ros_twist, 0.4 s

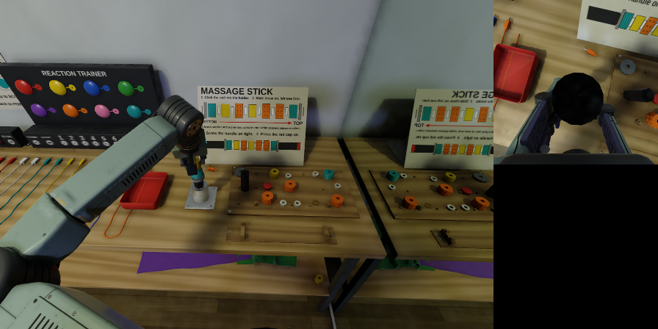R 727 276 166, 44 19 -87, 40 -92 0, 34. Base. Head 11 42. Camera 238 17 624, 73 15 -67, 20 -98 0

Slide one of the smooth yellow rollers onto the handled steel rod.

twist: {linear: {x: 0.000, y: 0.000, z: 0.001}, angular: {x: 0.00, y: 0.00, z: 0.00}}
gripper: {position: 0.049}
cmd_vel: {linear: {x: 0.000, y: 0.000}, angular: {z: 0.000}}
head: {pan: 0.00, tilt: 0.00}
